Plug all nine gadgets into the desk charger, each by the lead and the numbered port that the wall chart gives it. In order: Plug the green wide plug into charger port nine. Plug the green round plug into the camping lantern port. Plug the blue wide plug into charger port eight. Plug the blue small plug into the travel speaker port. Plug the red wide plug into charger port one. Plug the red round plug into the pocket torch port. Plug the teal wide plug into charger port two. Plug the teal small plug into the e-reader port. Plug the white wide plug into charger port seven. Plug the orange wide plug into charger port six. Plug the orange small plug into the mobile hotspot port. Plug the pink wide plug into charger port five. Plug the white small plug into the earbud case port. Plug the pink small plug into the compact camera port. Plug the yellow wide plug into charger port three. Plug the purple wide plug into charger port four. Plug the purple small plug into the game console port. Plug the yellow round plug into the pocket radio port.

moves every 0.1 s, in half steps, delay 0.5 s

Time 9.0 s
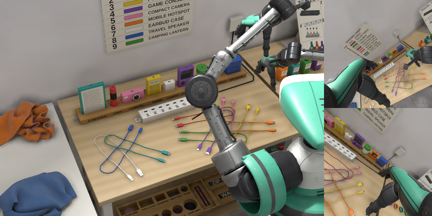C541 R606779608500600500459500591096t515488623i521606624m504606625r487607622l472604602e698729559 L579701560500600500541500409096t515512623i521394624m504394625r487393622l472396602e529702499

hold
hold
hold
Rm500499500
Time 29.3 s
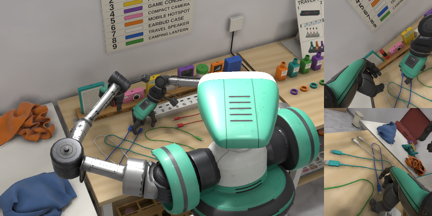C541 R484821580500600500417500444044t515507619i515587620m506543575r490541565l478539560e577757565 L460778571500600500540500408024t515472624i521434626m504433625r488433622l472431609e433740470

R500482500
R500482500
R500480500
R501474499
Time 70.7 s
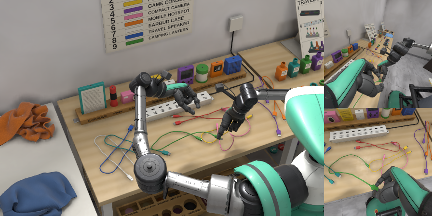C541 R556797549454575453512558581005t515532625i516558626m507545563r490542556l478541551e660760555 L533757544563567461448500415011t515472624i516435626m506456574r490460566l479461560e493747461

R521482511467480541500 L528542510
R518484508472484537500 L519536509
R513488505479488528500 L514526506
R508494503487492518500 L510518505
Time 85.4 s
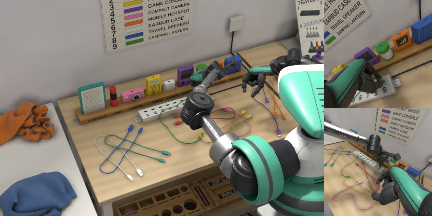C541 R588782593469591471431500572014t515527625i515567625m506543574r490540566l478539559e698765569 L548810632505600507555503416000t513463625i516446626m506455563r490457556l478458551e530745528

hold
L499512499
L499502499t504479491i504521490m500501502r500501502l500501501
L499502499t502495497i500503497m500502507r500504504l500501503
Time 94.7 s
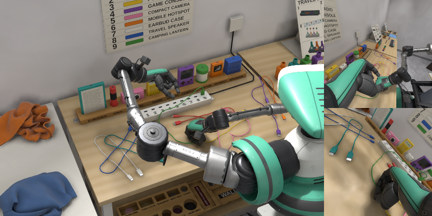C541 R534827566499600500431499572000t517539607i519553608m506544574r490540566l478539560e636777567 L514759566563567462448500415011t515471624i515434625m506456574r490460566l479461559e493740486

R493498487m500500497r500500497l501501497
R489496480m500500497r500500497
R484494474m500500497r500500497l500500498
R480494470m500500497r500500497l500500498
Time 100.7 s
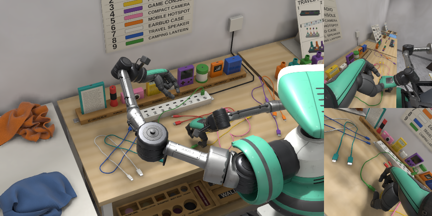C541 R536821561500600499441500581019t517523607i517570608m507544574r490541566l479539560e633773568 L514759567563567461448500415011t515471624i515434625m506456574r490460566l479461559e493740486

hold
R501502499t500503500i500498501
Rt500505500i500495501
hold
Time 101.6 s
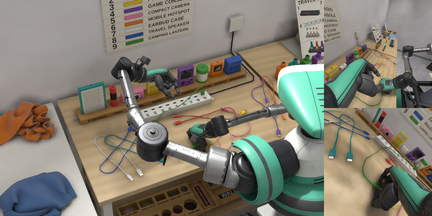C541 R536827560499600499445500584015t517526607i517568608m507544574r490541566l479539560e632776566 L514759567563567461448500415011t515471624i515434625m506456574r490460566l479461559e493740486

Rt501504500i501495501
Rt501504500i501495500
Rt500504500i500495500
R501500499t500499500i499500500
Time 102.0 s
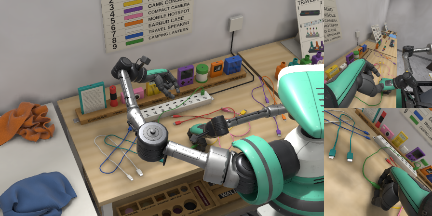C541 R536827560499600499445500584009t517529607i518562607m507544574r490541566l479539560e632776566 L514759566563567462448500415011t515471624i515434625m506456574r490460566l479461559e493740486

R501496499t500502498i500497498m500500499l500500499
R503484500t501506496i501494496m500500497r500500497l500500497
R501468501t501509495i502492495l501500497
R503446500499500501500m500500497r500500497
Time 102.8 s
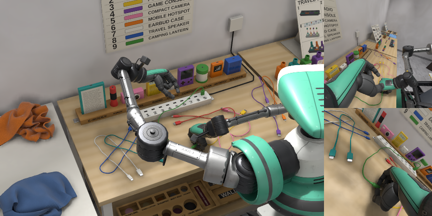C541 R536826560500600499445500584000t518534606i519555607m507544573r490541565l479539559e632775567 L514759567563567461448500415011t515471624i515434625m506456574r490460566l479461559e493740486

R541384506467506512500e539480524
R542380507463506513500t501508496m500500497r500501498l500501498e542472524
R544380509463506513500e546458526
R545378507461508514500e542460521
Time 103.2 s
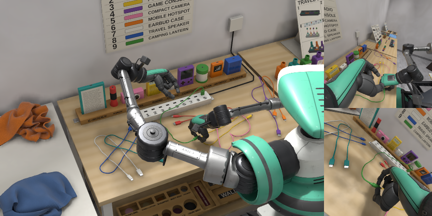C541 R537812560498600496446503584000t518535606i520555607m507544569r490541561l479540555e633770569 L514759567563567461448500415011t515471624i515434625m506456574r490460566l479461559e493740486

R546380506461508514500m500501498r499501499l500501499e533472515
R546380506461508514500e526480511
R545382507463508513500
R541394506464506511500
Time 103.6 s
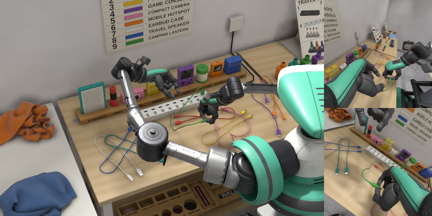C541 R544789561490596476449516585000t518535606i519555608m507544566r490541558l479540553e641765574 L514759567563567461448500415011t515471624i515434625m506456574r490460566l479461559e493740486

R534410504468504510500
R525434504477504508500e515476505
R517456503486504505500e522470506
R507478502e515478505
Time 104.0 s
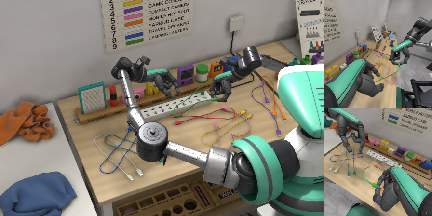C541 R553764562478586453451532581000t518535606i519555608m507545563r490542557l478541551e648759578 L514759567563567462448500415011t515471624i515434625m506456574r490460566l479461559e493740486

R503494500497500500500e504492502
hold
hold
hold
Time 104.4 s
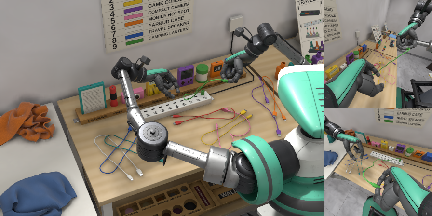C541 R560745562470572437452545575000t518535606i519555608m507545563r490542557l478542551e651755579 L514759567563567461448500415011t515471624i515434625m506456574r490460566l479461559e493740486

B503494500
B508482500
B515467500
B520455500
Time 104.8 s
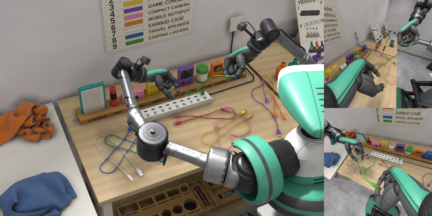C541 R561743562469570436452547574000t518535606i519555608m507545563r490542557l478542551e653752579 L514759567563567461448500415011t515471624i515434625m506456574r490460566l479461559e493740486

B523448500
R505500506499500501500 B523447500
B521452500
B517461501
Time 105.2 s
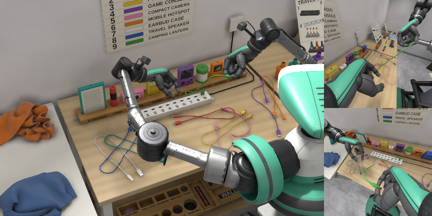C541 R562742563470570436452547574000t518535606i519555608m507545563r490542557l478542551e655752582 L515759568564567462448501415011t515471624i515434625m506456574r490460566l479461559e496740489

B511475501
hold
hold
hold
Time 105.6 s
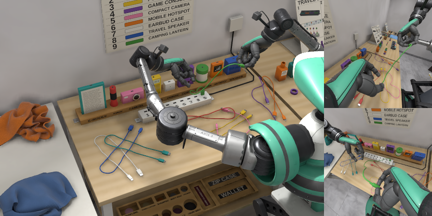C541 R578743581469570435452547574000t518535606i519555608m507545563r490542557l478542551e670752597 L531759586563567461448500415011t515471624i515434625m506456574r490460566l479461559e510740505

hold
hold
hold
hold
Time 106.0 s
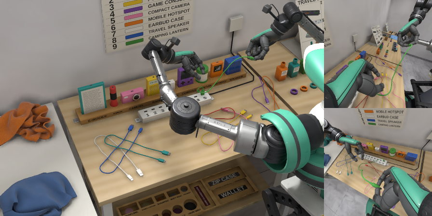C541 R586743591469569435452547574000t518535606i519555608m507545563r490542557l478542551e678752606 L539759595563567461448499415011t515471624i515434625m506456574r490460566l479461559e518740514

hold
hold
hold
Rt501507497i502491494r500501499
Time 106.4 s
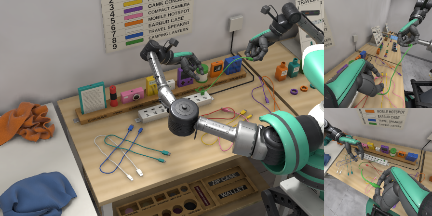C541 R585743589469570435452547574000t518535606i519555608m507545563r490542557l478542551e678752606 L538759594563567462448500415011t515471624i515434625m506456574r490460566l479461559e518740513

hold
R506500503
R515504508
R535508520
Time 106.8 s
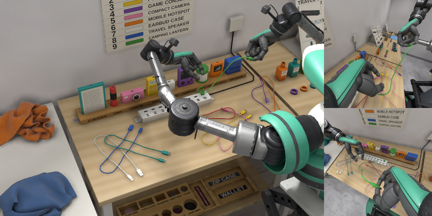C541 R585743589469570435452547574000t518535606i519555608m507545563r490542557l478542551e678752606 L538759593563567462448500415011t515471624i515434625m506456574r490460566l479461559e518740513

R554514532
R572520545
R587524553
R597526557
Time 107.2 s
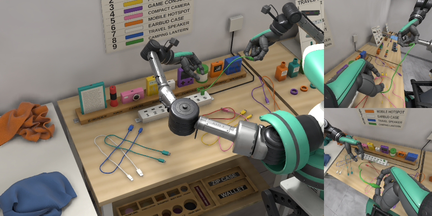C541 R586743590469570435452547574000t517535606i522554607m507545563r490543556l478542551e678752606 L538759594563567462448500415011t515471624i515434625m506456574r490460566l479461559e518740513

R598526559
R596528559t503507497i499491494
R593530556
R585540550
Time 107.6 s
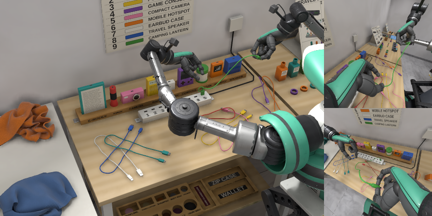C541 R595745596469570435452547574000t517535606i522554607m507545563r490543556l478542551e687756607 L538759594563567462448500415011t515471624i515434625m506456574r490460566l479461559e518740513

R572554542
R554572532 L508500500
R536588521497500500500 L521500502e497510500
R514594509493500501500e541530468 L544500506e497514494
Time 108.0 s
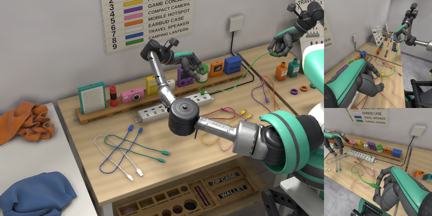C541 R615751608469570435452547574000t518535606i522554607m507545563r490543556l478542551e704762604 L538759594563567462448500415011t515471624i515434625m506456574r490460566l479461559e518740513

R493586498487502504500 L569500510e496512493
R466566487478506509500 L594500513e497502491
R440548477468508513500 L614504514e499500496
R420530470460510516500 L618504516
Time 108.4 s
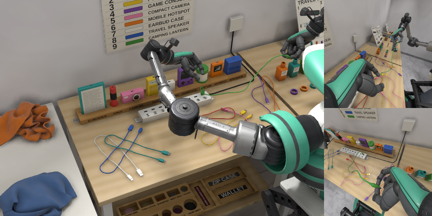C541 R630762616469570435452547574000t519535606i522554607m507545563r490543556l478542551e718767598 L539759594563567462448500414011t515471624i515434625m506456574r490460566l479461559e518740513

R409524464456510517500 L610514515
R404520461453510517500 L593524518
R401520458451510518500 L573536517
R407518461454510518500 L552542515e506510516
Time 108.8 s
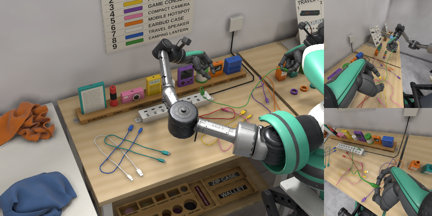C541 R629779616466562430451552570000t519535606i522554607m507545563r490543556l478542551e723774593 L552759595563567461448500415011t515471624i515434625m506456574r490460566l479461559e518742512

R418516464460510516500 L535544511e505508512
R436510472470510512500 L524538508
R455510479478506509500 L515528505
R475504488487504507500 L508514503
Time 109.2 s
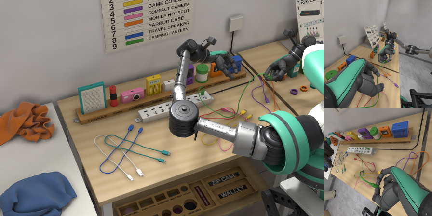C541 R611783609456534417449566555000t519535606i522554607m507545563r490543556l478542551e712783593 L574762599563567461448500415011t515471624i515434625m506456574r490460566l479461559e518743515

L504506502
hold
hold
Rt503508497
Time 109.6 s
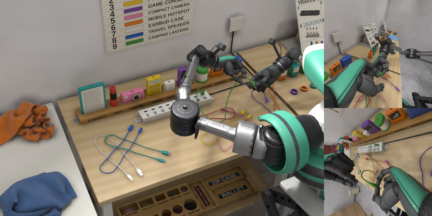C541 R594785602448505415444574538000t519535606i522554607m507545563r490543556l478542551e702791590 L582771601563567461448500415011t515471624i515434625m506456574r490460566l479461559e520745518

hold
hold
hold
hold
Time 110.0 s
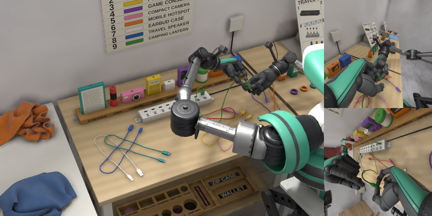C541 R590786600447498415443574535000t519535606i522554607m507545563r490543556l478542551e700793589 L583773602563567461448500415011t515471624i515434625m506456574r490460566l479461559e520746518

hold
L506500503500500503500
L513502505500498506500
L524504508498494510500
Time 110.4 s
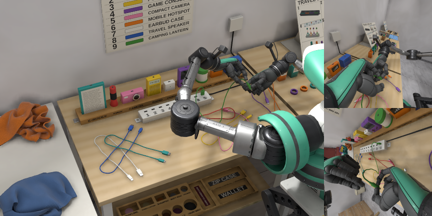C541 R590786601447499415443574535000t520534606i522554607m507545563r490543556l478542551e700793589 L583773602563567461448500415011t515471624i515434625m506456574r490460566l479461559e520746518

L529506511499492514500
L528510512498492515500
L519516512499494514500
L510522507500496508500
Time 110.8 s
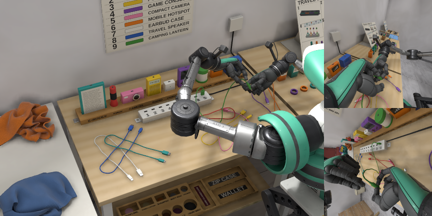C541 R590786600447499415443574535000t520534606i522554607m507545563r490543556l478542551e700793589 L584773602563568461448499414011t515471624i515434625m506456574r490460566l479461559e520746518

L501526504
L500526500499498501500
L501522499
L504514496
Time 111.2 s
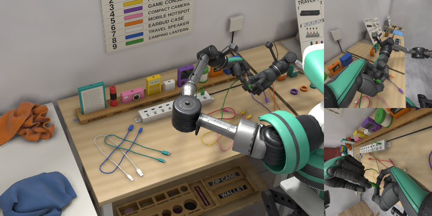C541 R591785600447499415443574535000t520534606i522554607m507545563r490543556l478542551e700793589 L589775604558573463453493412011t515471624i515434625m506456574r490460566l479461559e521743521

L504510496m500500501e499496499
hold
Lm499501502
hold
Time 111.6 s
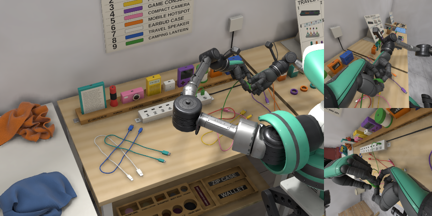C541 R590786600447499415443574535000t520534606i522554607m507545563r490543556l478542551e700793589 L589780605556574464455492411011t515471624i515434625m506456573r490460566l479461559e522744522

hold
Lm500500502
hold
Lm500499502
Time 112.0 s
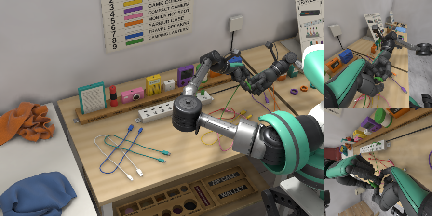C541 R591786600447499416443574535000t520534606i522554607m507545563r490543556l478542551e700794589 L590782605556574464455492411011t515472624i515434625m507456573r490460566l479461559e521744522

hold
Lm500499501
hold
hold
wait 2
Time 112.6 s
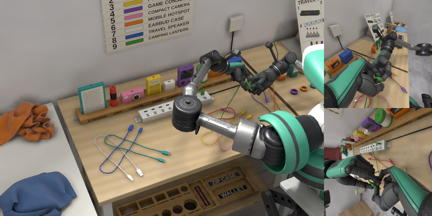C541 R591786601446499416443574535000t520534606i522554607m507545563r490543556l478542551e700793589 L590782605556574464455492411011t515472624i515435625m506457575r490460566l479461559e521744522

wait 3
L497496500
L494490503
L491482505
L490474507
R500500500 L490464507500502500500m500500499
L491458503501502499500
L488456492502504493500
L481460482500504489500
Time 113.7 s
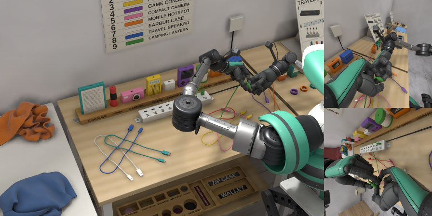C541 R590785601446499416443574535000t520534606i522554607m507545563r490543556l478542551e700793589 L589780605556574464455492411011t515472624i515435625m506456575r490460566l479461559e521743522

L471468475501506486500
L468478475502508485500
L472486479502508487500e492506483
L481492485500504492500
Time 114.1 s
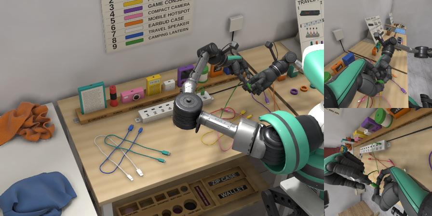C541 R590786601447499415443574535000t520534606i522554607m507545563r490543556l478542551e700793589 L587773606557574464454493412011t515472624i515435625m506456574r490460566l479461559e522742522

L490494493500502494500
hold
hold
hold
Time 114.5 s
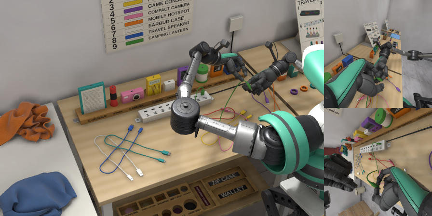C541 R590786601447499415443574535000t520534606i522554607m507545563r490543556l478542551e700793589 L582767602562569462449498414011t515472624i515435625m506456574r490460566l479461559e520743518

Lt499501501i499498501
Lt500510502i499488502
Lt500524502i499474502
Lt500533499i500467498
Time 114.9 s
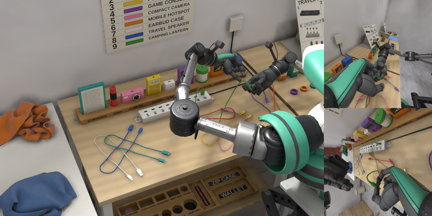C541 R590786601447499415443574535000t520534606i522554607m507545563r490543556l478542551e700793589 L580766600564567462448500415011t515472624i515435625m506456574r490460566l479461559e519744516

Lt500530497i501474496
hold
hold
hold
hold
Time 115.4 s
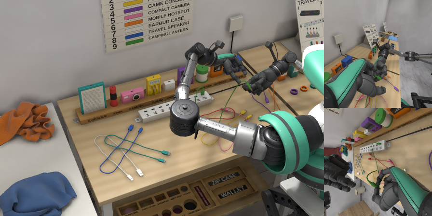C541 R590786601447499415443574535000t520534606i522554607m507545563r490543556l478542551e700793589 L580766600564567461448500415038t515488627i514414628m506456574r490460566l479461559e519744516

L501502499t500491501i500505501
L503504500t500485501i500511501
L504506502t500486499i500512501
L506510503t500489493i500512494
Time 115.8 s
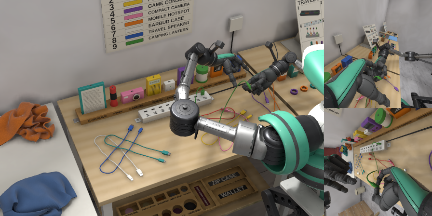C541 R590786601447499415443574535000t520534606i522554607m507545563r490543556l478542551e700793589 L580766600564567461448500415071t515512623i515395624m506456574r490460566l479461559e519744516

L507512502t501488486i500513487
L507514502t501489485i501513484
L508514503t501490489i501510489
L507516504t501488495i501510495
L507514504t500493498i501509499
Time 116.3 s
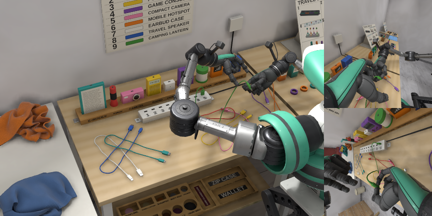C541 R590786601447499415443574535000t520534606i522554607m507545563r490543556l478542551e700793589 L580767600564567461448500415052t515498624i515406625m506456574r490460566l479461559e519744517

L506512503t501492500i501505500
L506508500i501505500
Lt499503500i500502499
L503502500t500503500i500502500
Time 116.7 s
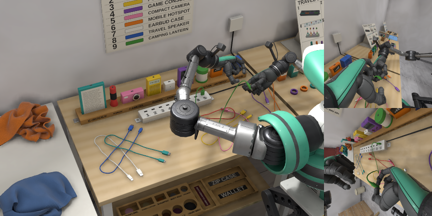C541 R590786601447499415443574535000t520534606i522554607m507545563r490543556l478542551e700793589 L582770601564567461448500415029t516484608i516423609m506456574r490460566l479461559e519745517

L500500500t500499499i500501500
hold
Lt500499499i500502499
Lt500496499i501506498m500500498r500500498l500499499
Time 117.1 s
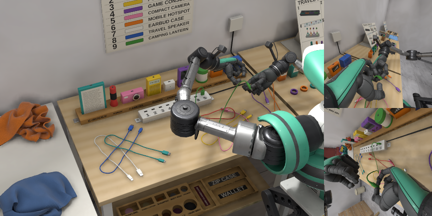C541 R590786601447499415443574535000t520534606i522554607m507545563r490543556l478542551e700793589 L583772602564567461448500415014t517473607i517432608m506456574r490460566l479461559e520746518

Lt500499500i500501500m501500500r500500501l500499500
L504500502499500501500t500495499i500503499m500500499r500500499l500500499
L510500505497500503500t500500501i499497501m500500501r500500501l500500501
L517502509494500505500
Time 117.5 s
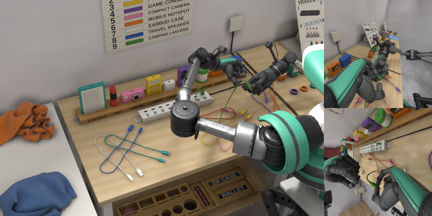C541 R590786601447499415443574535000t520534606i522554607m507545563r490543556l478542551e700793589 L583773602564567461448500415013t517474606i518434608m506456574r490460566l479461559e520746518

L525504515491498508500
L528508518490498510500
L522514518491498511500e516484529
L514520515494498508500
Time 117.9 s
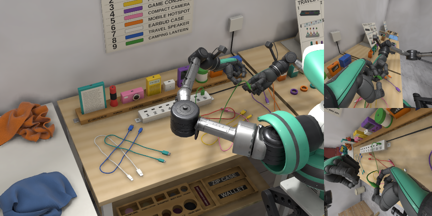C541 R590786601447499415443574535000t520534606i522554607m507545563r490543556l478542551e700793589 L583773602564567461448500415009t517471606i518437607m507456573r490460565l478461559e520746518

L505526506496498504500
L500528500
L500524497
L503516497
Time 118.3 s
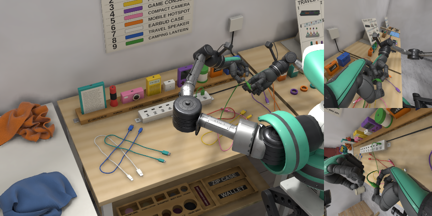C541 R590786601447499415443574535000t520534606i522554607m507545563r490543556l478542551e700793589 L588774604561568458449493414011t517471606i517434608m506456574r490460566l478461560e522745523

L504510496
L504506496
hold
hold
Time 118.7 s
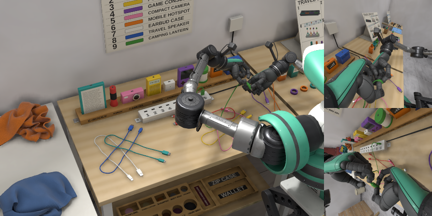C541 R590786601447499415443574535000t520534606i522554607m507545563r490543556l478542551e700793589 L589779606558568456450487414011t517471606i517434608m506456574r490460566l478461560e524744526

hold
hold
hold
L499498499t500495500i500505500
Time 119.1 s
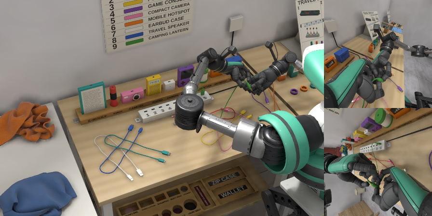C541 R590786601447499415443574535000t520534606i522554607m507545563r490543556l478542551e700793589 L590781606558568456450488414011t517471606i517434608m506457574r490460566l478461560e523746526

L499498499499498499500
L499498499i500505500
Li501505500
Li500505500
Lt501499500i501505500
Lt501497500i501505500
Lt500497500i501505500
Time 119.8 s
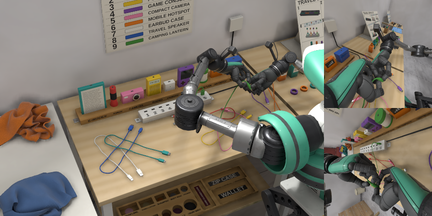C541 R590786601447499415443574535000t520534606i522554607m507545563r490543556l478542551e700793589 L590781605559568456450488414006t517468607i518438608m506457574r490460566l478461560e523746525

Lt500497500i500503500
Lt500500499i500502499
Lt500496497i501506496m500500498r500500498l501500499
Lt501492495i502510494m500500497r500500497l501500497
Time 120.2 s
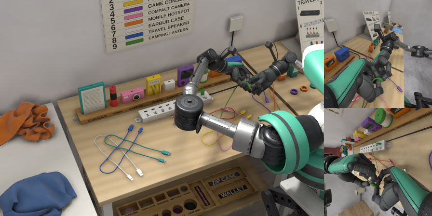C541 R590786601447499415443574535000t520534606i522554607m507545563r490543556l478542551e700793589 L590781605559568456451487414001t517466607i518443608m506457574r490460566l478461560e523746525

Lt501489494i502511493m500500497
Li502511493m500500497r500500497l501500497
Rt502509495 Lm500500497r500500497
Lm500500497r500500497l500500498
